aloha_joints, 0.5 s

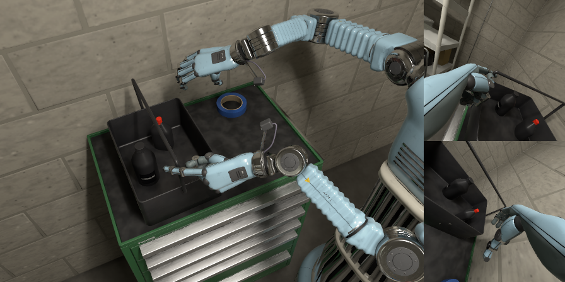R joints 4 79 10 116 38 -82 31, 455 -519 1197, -14 -40 -91, 94 -34 0, 89, tips 16 36 127, 25 142 128, 6 141 127, -12 142 122, -28 145 106. L joints 55 2 -48 85 0 -55 122, 580 -268 1180, 9 -92 -38, -98 -14 10, 0, tips 34 -119 85, 32 -168 127, 6 -63 69, -10 -58 63, -21 -58 56. Torso joints 543. Camera 754 271 1897, -25 -61 -75, -91 41 -3
[0.960, 0.041, -0.841, 1.475, -0.001, -0.952, 2.129, 0.00, 0.034, -0.119, 0.085, 0.032, -0.168, 0.127, 0.006, -0.063, 0.069, -0.010, -0.058, 0.063, -0.021, -0.058, 0.056, 0.064, 1.376, 0.183, 2.029, 0.661, -1.437, 0.538, 0.82, 0.016, 0.036, 0.127, 0.025, 0.142, 0.128, 0.006, 0.141, 0.127, -0.012, 0.142, 0.122, -0.028, 0.145, 0.106, 0.543]

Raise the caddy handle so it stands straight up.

[0.946, 0.041, -0.843, 1.521, -0.009, -0.986, 2.127, 0.00, 0.034, -0.119, 0.086, 0.032, -0.166, 0.127, 0.006, -0.063, 0.069, -0.010, -0.059, 0.063, -0.020, -0.058, 0.056, 0.060, 1.377, 0.188, 2.030, 0.663, -1.437, 0.536, 0.82, 0.016, 0.037, 0.127, 0.025, 0.141, 0.128, 0.006, 0.141, 0.127, -0.012, 0.143, 0.122, -0.027, 0.145, 0.106, 0.542]
